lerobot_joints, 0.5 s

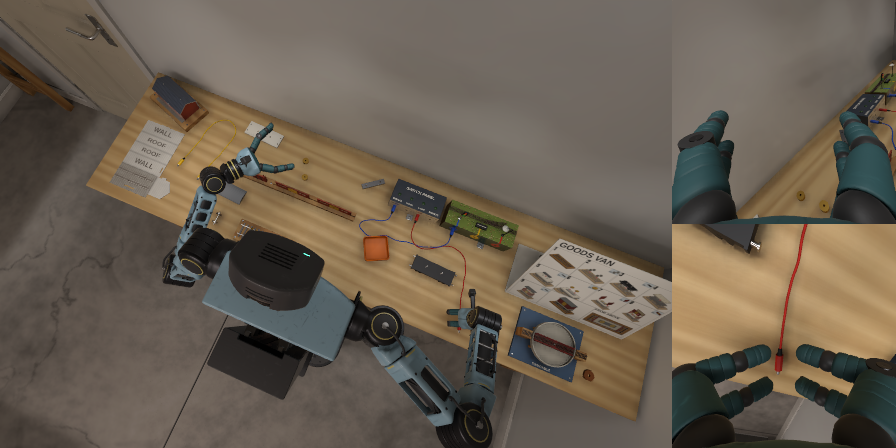R joints 83 123 -115 118 73 -56 68, 221 -533 51, 8 -7 -99, 38 -92 9, 21, tips 19 -19 109, 19 18 109, -19 18 109, -19 -19 109. L joints -25 26 25 140 84 -44 30, 446 223 304, 80 -59 -7, -58 -74 -35, 112, tips 19 66 131, 19 -66 131, -19 -66 131, -19 66 131. Torso joints 792. Base. Camera 52 -125 1294, 23 9 -97, 39 -92 1
{"right_j1.pos": 82.8, "right_j2.pos": 122.9, "right_j3.pos": -115.1, "right_j4.pos": 118.4, "right_j5.pos": 73.3, "right_j6.pos": -56.4, "right_j7.pos": 67.7, "right_grip.pos": 18, "right_thumb_x.pos": 18.6, "right_thumb_y.pos": -18.5, "right_thumb_z.pos": 109.1, "right_index_x.pos": 18.6, "right_index_y.pos": 18.3, "right_index_z.pos": 108.9, "right_middle_x.pos": -18.6, "right_middle_y.pos": 18.4, "right_middle_z.pos": 109.2, "right_ring_x.pos": -18.6, "right_ring_y.pos": -18.5, "right_ring_z.pos": 109.1, "left_j1.pos": -24.8, "left_j2.pos": 26.0, "left_j3.pos": 24.9, "left_j4.pos": 140.0, "left_j5.pos": 84.4, "left_j6.pos": -44.3, "left_j7.pos": 30.1, "left_grip.pos": 100, "left_thumb_x.pos": 18.6, "left_thumb_y.pos": 66.1, "left_thumb_z.pos": 131.0, "left_index_x.pos": 18.6, "left_index_y.pos": -66.1, "left_index_z.pos": 131.0, "left_middle_x.pos": -18.6, "left_middle_y.pos": -66.1, "left_middle_z.pos": 131.0, "left_ring_x.pos": -18.6, "left_ring_y.pos": 66.1, "left_ring_z.pos": 131.0, "t1.pos": 791.9, "forward.pos": 0.0, "left.pos": 0.0, "turn_left.pos": 0.0}

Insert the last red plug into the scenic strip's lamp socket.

{"right_j1.pos": 83.6, "right_j2.pos": 117.0, "right_j3.pos": -121.3, "right_j4.pos": 109.6, "right_j5.pos": 79.9, "right_j6.pos": -52.1, "right_j7.pos": 67.9, "right_grip.pos": 18, "right_thumb_x.pos": 18.6, "right_thumb_y.pos": -18.6, "right_thumb_z.pos": 109.1, "right_index_x.pos": 18.6, "right_index_y.pos": 18.3, "right_index_z.pos": 108.8, "right_middle_x.pos": -18.6, "right_middle_y.pos": 18.9, "right_middle_z.pos": 109.1, "right_ring_x.pos": -18.6, "right_ring_y.pos": -18.6, "right_ring_z.pos": 109.0, "left_j1.pos": -24.8, "left_j2.pos": 26.0, "left_j3.pos": 24.9, "left_j4.pos": 140.0, "left_j5.pos": 84.4, "left_j6.pos": -44.2, "left_j7.pos": 30.0, "left_grip.pos": 100, "left_thumb_x.pos": 18.6, "left_thumb_y.pos": 66.1, "left_thumb_z.pos": 131.0, "left_index_x.pos": 18.6, "left_index_y.pos": -66.2, "left_index_z.pos": 131.0, "left_middle_x.pos": -18.6, "left_middle_y.pos": -66.2, "left_middle_z.pos": 131.0, "left_ring_x.pos": -18.6, "left_ring_y.pos": 66.2, "left_ring_z.pos": 131.0, "t1.pos": 791.9, "forward.pos": 0.0, "left.pos": 0.1, "turn_left.pos": 0.0}
